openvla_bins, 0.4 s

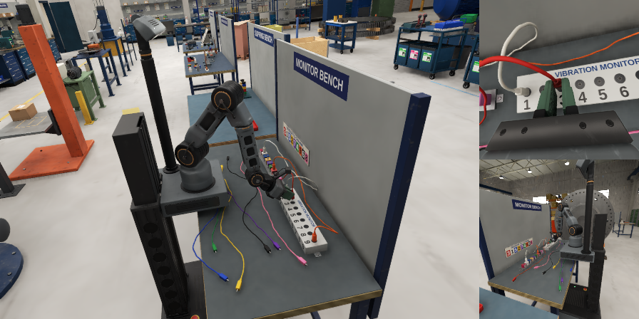R 213 150 1266, 81 44 40, 17 47 -87, 13. Base. Camera 853, -8 -87 -49

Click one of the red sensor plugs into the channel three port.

129 141 136 128 127 128 0 128 128 128
